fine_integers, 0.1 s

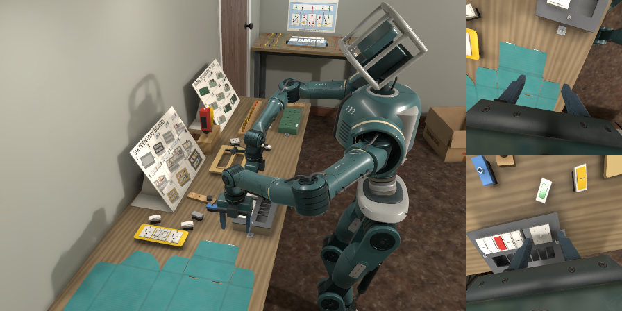R 452 23 94, 0 0 -100, 0 -100 0, 52. L 445 332 137, -1 -1 -100, -100 0 1, 73. Base. Camera 188 1308 1047, 22 -82 -53, -97 -25 -2
45247,2265,9405,-31407,-18,-77,5224,44499,33241,13665,22143,-22115,22,7274,0,0,0

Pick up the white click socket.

46980,-1636,10600,-31380,-693,-800,7195,44498,33220,13679,22147,-22117,19,7274,10,-4,-3
